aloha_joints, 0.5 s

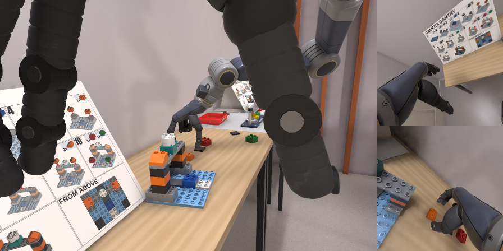R joints 81 43 -105 95 17 -53 42, 479 -292 53, 0 0 -100, 99 -16 0, 55, tips 15 11 124, 23 81 125, 6 82 125, -10 41 66, -21 40 59. L joints 37 14 -1 135 24 -115 -20, 349 310 260, 0 0 -100, -100 0 0, 96, tips 15 12 123, 21 -106 124, 4 -106 125, -13 -107 122, -28 -104 102. Torso joints 696. Base. Camera 312 394 296, 21 -94 -26, -98 -21 -5
[0.654, 0.243, -0.011, 2.349, 0.414, -2.015, -0.351, 1.00, 0.015, 0.012, 0.123, 0.021, -0.106, 0.124, 0.004, -0.106, 0.125, -0.013, -0.107, 0.122, -0.028, -0.104, 0.102, 1.419, 0.749, -1.838, 1.655, 0.303, -0.931, 0.733, 0.57, 0.015, 0.011, 0.124, 0.023, 0.081, 0.125, 0.006, 0.082, 0.125, -0.010, 0.041, 0.066, -0.021, 0.040, 0.059, 0.696, 0.000, 0.000, 0.000]

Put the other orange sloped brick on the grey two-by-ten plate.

[0.654, 0.243, -0.011, 2.349, 0.414, -2.014, -0.351, 1.00, 0.015, 0.012, 0.123, 0.021, -0.106, 0.124, 0.004, -0.106, 0.125, -0.013, -0.107, 0.122, -0.028, -0.104, 0.102, 1.430, 0.700, -1.866, 1.595, 0.247, -0.879, 0.746, 0.46, 0.015, 0.017, 0.124, 0.023, 0.075, 0.125, 0.006, 0.077, 0.125, -0.010, 0.041, 0.066, -0.021, 0.040, 0.059, 0.696, 0.000, 0.000, 0.000]
